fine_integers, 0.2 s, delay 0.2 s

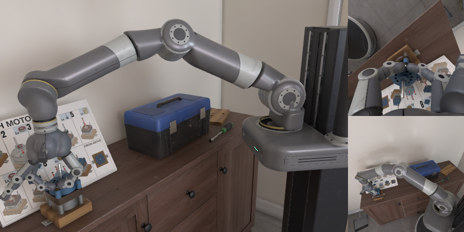R 757 157 114, 0 0 -100, 100 10 0, 3, tips 0 -14 159, 30 124 157, 0 12 161, -30 119 162. Base. Camera 473 915 555, -7 -95 -31, -100 8 -3
75682,15667,11379,-21085,-23240,13,322,0,-1437,15861,3034,12392,15743,0,1214,16107,-3034,11891,16202,0,0,0

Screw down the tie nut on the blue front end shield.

75698,15523,11352,-24838,-19162,-23,0,0,-1204,15622,3034,11924,16103,0,603,15700,-3034,11893,16100,0,-2,-2
